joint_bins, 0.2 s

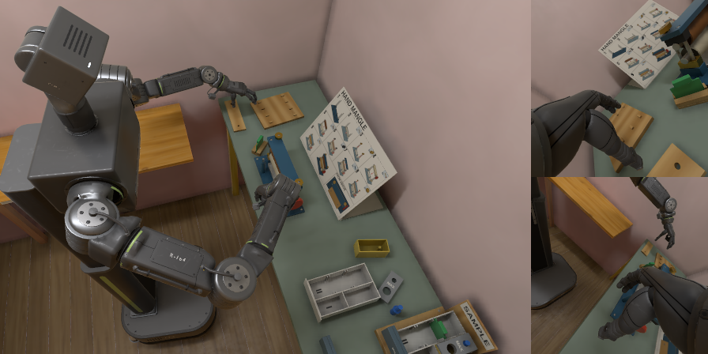R joints 69 29 -86 91 94 -68 -46, 458 -39 1063, -3 -19 -98, -24 95 -18, 67, tips 13 0 105, 20 79 106, 5 79 106, -8 34 55, -18 33 50. L joints -12 40 21 83 76 -42 -43, 455 507 978, 28 -4 -96, -95 11 -28, 80, tips 12 7 104, 20 -86 105, 5 -86 105, -9 -34 55, -18 -33 50. Torso joints 928. Base. Camera 353 -565 2050, 11 54 -83, 99 -14 3

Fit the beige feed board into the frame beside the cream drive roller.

141 111 108 122 129 123 120 212 128 128 128 128 128 128 128 128 128 128 128 128 128 128 128 135 135 124 103 119 125 138 253 128 128 128 128 128 128 128 128 128 128 128 128 128 128 128 128 128 128 128
